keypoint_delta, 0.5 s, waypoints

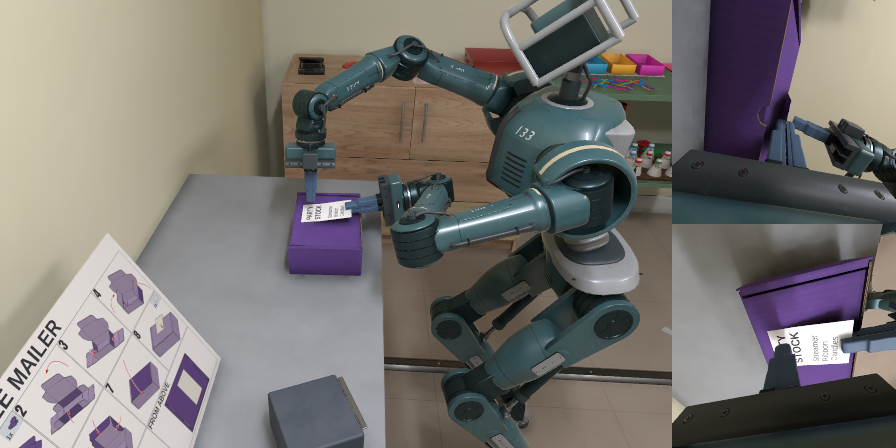R -49 633 1112, 0 99 -17, 100 0 0, 0. L 42 652 1094, -98 17 -9, -17 -98 0, 0. Base. Camera 739, 1 54 84, 100 -1 0

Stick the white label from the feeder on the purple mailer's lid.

R494530483497500498497501498 L501500501498489500501509500
